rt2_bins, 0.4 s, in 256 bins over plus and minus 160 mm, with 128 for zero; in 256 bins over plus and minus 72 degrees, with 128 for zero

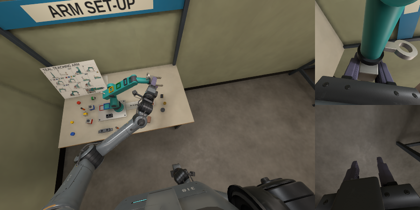R 28 -109 804, 0 0 -100, 100 0 0, 45. L 614 -61 1108, 91 -38 -15, 0 -37 93, 34. Base. Camera 214 -10 1705, 35 -7 -93, -19 -98 0

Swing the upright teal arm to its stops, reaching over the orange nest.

0 128 128 128 128 128 128 133 128 125 56 171 128 128 214 128 128 128
